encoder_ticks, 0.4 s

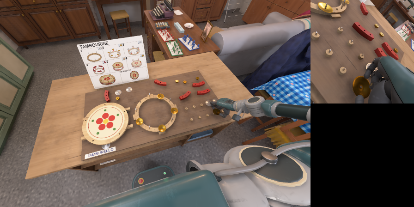R joints 49 96 -99 95 156 -13 -83, 348 -482 38, 0 0 -100, 94 34 0, 23, tips 16 20 106, 17 73 107, 7 44 67, -10 41 60, -21 40 55. Torso joints 771. Base. Camera 118 -25 679, 52 -14 -84, -27 -96 0
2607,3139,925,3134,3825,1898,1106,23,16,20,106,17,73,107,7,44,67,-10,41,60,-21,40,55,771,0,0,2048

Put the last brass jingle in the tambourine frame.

2486,3175,1109,3240,3438,1912,1529,8,17,24,105,17,69,106,7,44,67,-10,41,60,-21,40,54,773,0,0,2048
